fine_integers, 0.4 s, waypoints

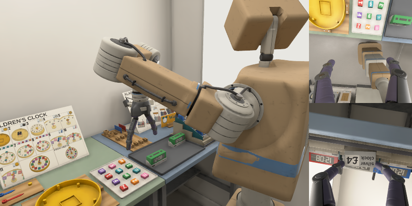R 339 -532 58, 96 -20 -18, 18 98 -12, 75, tips 0 -48 146, 0 44 147. L 367 180 273, 0 0 -100, 0 -100 0, 126, tips 0 75 146, 0 -74 147. Base. Camera -151 747 636, 60 -75 -29, -79 -62 -3
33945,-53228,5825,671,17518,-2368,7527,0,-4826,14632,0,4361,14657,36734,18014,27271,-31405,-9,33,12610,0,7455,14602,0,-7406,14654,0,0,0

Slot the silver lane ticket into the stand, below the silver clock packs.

34231,-53336,5533,1134,17508,-1766,6062,0,-3972,14619,0,3097,14558,36741,18017,27262,-31405,-6,32,12610,0,7458,14601,0,-7407,14654,-19,-12,-4
